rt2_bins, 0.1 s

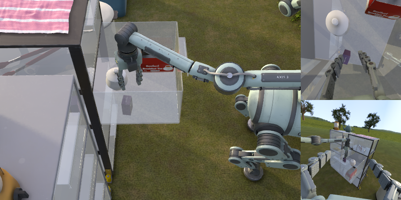R 457 -240 427, 62 78 -7, 78 -63 -6, 116. L 754 176 129, 2 -3 -100, -80 -60 0, 50. Camera 486 902 1045, 15 -58 -80, -97 -24 -1

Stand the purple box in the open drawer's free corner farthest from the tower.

0 128 128 128 128 128 128 0 129 134 127 130 130 114 145
